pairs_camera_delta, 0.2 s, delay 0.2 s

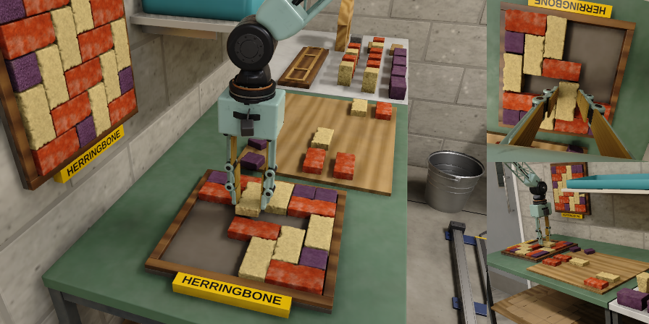R 15 72 937, -1 86 52, -96 -15 23, 51. Base. Camera 622, 1 -85 -52

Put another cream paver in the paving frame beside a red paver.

position x=+0 y=+8 z=+5 rotation rx=+0.2 ry=+0.0 rz=+0.1 grip=-12
